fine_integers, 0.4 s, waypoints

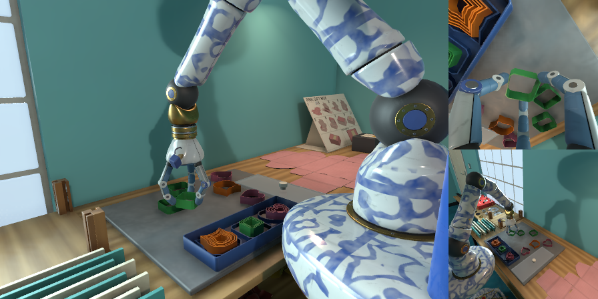R 471 169 80, 1 0 -100, 96 29 1, 54, tips 0 -34 146, 31 18 146, -30 18 146. Base. Camera -122 499 354, 78 -59 -23, -61 -79 -3
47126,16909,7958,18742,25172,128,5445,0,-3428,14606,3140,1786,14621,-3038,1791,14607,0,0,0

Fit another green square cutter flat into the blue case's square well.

36472,11209,7958,23032,21382,5,3949,0,-2863,14477,2198,1226,14358,-2148,1316,14359,-81,49,2
